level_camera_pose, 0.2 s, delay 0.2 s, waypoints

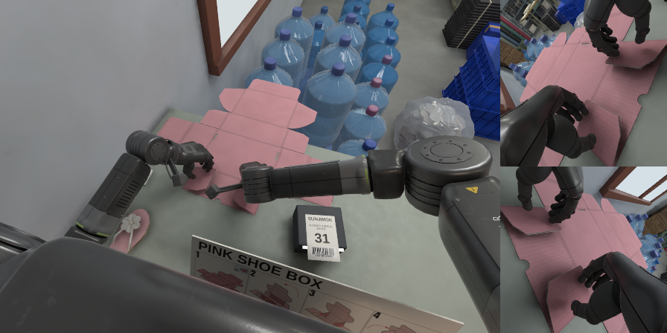R 1 627 334, 8 100 -3, -17 4 98, 31, tips 15 24 124, 21 70 126, 4 70 125, -12 70 122, -27 72 109. L -158 628 395, -7 100 3, -79 -4 -62, 32, tips 15 -24 124, 20 -72 126, 4 -70 125, -13 -70 122, -28 -72 109. Base. Head 17 56. Camera 666, 0 83 55, 100 0 0
R500657333508600497483504598031t500500500i500500500m500500500r500500500l500500500 L460657349493600503421496438032t500500500i500500500m500500500r500500500l500500500 B500500500 E500500

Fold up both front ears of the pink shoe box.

R507640335505600506496494600031 L457640354501600509430507429031t500499500i500502500m500500499l501500500
